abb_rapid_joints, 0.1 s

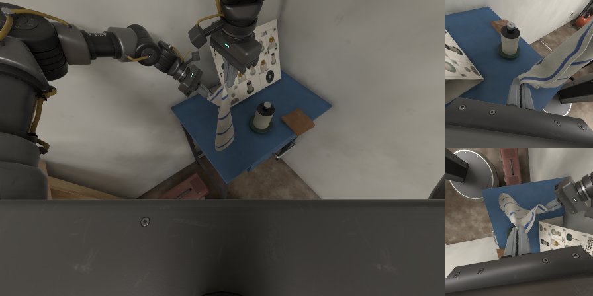R joints 141 2 -123 107 -42 33 -113, 473 -19 1161, 12 8 -99, 75 65 14, 2. L joints 97 23 -119 77 -24 44 -118, 591 50 991, -19 -72 -67, -97 25 0, 2. Torso joints 760. Base. Head 0 62. Camera 115 0 1437, 47 0 -88, 0 -100 0
T_ROB_R: MoveAbsJ [141.2,1.9,-123.4,106.9,-42.3,32.9,-113.0], vmax, fine, tool0;
T_ROB_R: g_MoveTo 2.2;
T_ROB_L: MoveAbsJ [96.9,22.7,-118.8,77.1,-23.7,43.6,-117.9], vmax, fine, tool0;
T_ROB_L: g_MoveTo 1.9;
Set_torso [760.0];
Set_base [0.0,0.0,0.0];
Set_head [-0.1,61.9];

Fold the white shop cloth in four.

T_ROB_R: g_MoveTo 5.5;
T_ROB_L: MoveAbsJ [96.8,22.6,-119.0,76.7,-23.6,43.7,-118.2], vmax, fine, tool0;
T_ROB_L: g_MoveTo 0.0;
